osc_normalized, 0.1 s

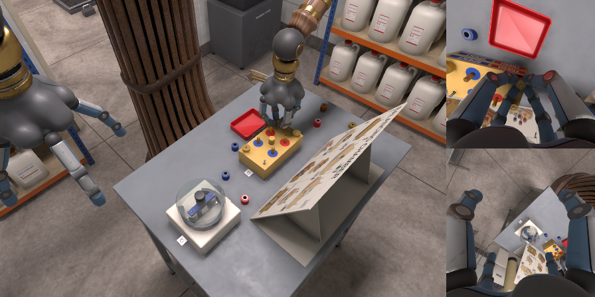R 412 -628 372, 0 0 -100, 10 99 0, 195, tips 0 -110 179, 109 0 179, 0 109 179, -109 0 179. L 522 -48 79, 0 0 -100, -82 58 0, 17, tips 0 19 178, 18 -1 178, -1 -18 178, -18 1 178. Base. Camera 868 -686 816, -43 46 -78, 76 65 -5

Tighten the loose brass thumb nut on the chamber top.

[0.000, 0.000, 0.000, 0.000, 0.000, 0.000, -1.00, 0.000, 0.000, 0.000, 0.000, 0.000, 0.000, 0.000, 0.000, 0.000, 0.000, 0.000, 0.000, -0.004, 0.004, 0.000, 0.000, 0.001, -0.043, 0.98, 0.000, 0.000, 0.000, 0.000, 0.011, 0.000, 0.000, 0.000, 0.000, 0.000, -0.006, 0.000, 0.000, 0.000, 0.000]
